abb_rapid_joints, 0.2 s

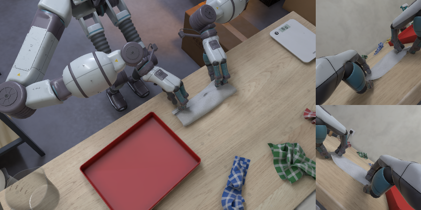R joints 99 56 -70 139 19 -73 71, 675 -92 881, 44 12 -89, 86 21 46, 22, tips 21 37 153, 29 79 155, 5 79 155. L joints 99 56 -69 139 17 -73 70, 681 96 882, 46 -11 -88, -86 21 -47, 24, tips 21 -36 153, 30 -80 154, 6 -80 154. Torso joints 277. Base. Camera 1069 -467 1790, -41 29 -87, 58 82 0
T_ROB_R: MoveAbsJ [99.3,55.6,-69.9,139.1,18.9,-72.8,70.5], vmax, fine, tool0;
T_ROB_R: g_MoveTo 21.9;
T_ROB_R: Set_thumb [21.4,36.6,153.4];
T_ROB_R: Set_index [29.4,78.6,155.2];
T_ROB_R: Set_middle [5.5,79.3,154.7];
T_ROB_L: MoveAbsJ [98.5,55.7,-69.4,138.8,17.5,-72.6,70.4], vmax, fine, tool0;
T_ROB_L: g_MoveTo 23.8;
T_ROB_L: Set_thumb [21.4,-35.9,152.7];
T_ROB_L: Set_index [29.9,-80.5,154.4];
T_ROB_L: Set_middle [5.5,-79.8,154.1];
Set_torso [277.3];
Set_base [0.0,0.0,0.0];

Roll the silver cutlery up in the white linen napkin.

T_ROB_R: g_MoveTo 24.5;
T_ROB_R: Set_thumb [21.6,35.4,153.9];
T_ROB_R: Set_index [29.4,80.1,154.4];
T_ROB_R: Set_middle [5.8,80.2,153.8];
T_ROB_L: g_MoveTo 24.1;
T_ROB_L: Set_thumb [21.4,-36.1,152.9];
T_ROB_L: Set_index [29.7,-80.4,154.3];
T_ROB_L: Set_middle [5.6,-81.3,154.6];
